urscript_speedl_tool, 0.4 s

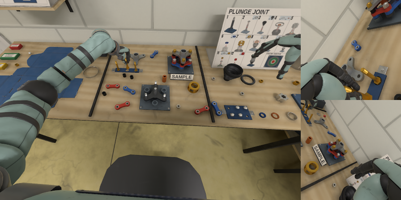R 363 265 288, 0 100 0, -29 0 96, 81, tips 13 -10 103, 18 89 104, 3 90 105. L -137 461 528, 1 100 0, -47 1 -88, 3, tips 13 -31 104, 18 -46 105, 3 -48 105. Base. Camera 543, -1 86 52, 100 1 0

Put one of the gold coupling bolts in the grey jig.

speedl(in_tool([0.000, 0.000, 0.000, 0.00, 0.00, 0.00]), a=5) # right
rq_move(0) # right
set_thumb([0.000, 0.000, 0.000]) # right
set_index([0.000, 0.000, 0.000]) # right
set_middle([0.000, 0.000, 0.000]) # right
speedl(in_tool([0.207, 0.098, -0.043, -0.01, 0.00, 1.15]), a=5) # left
rq_move(255) # left
set_thumb([0.002, -0.003, -0.001]) # left
set_index([0.000, 0.003, -0.001]) # left
set_middle([0.000, 0.003, 0.000]) # left
set_base([0.000, 0.000, 0.000])
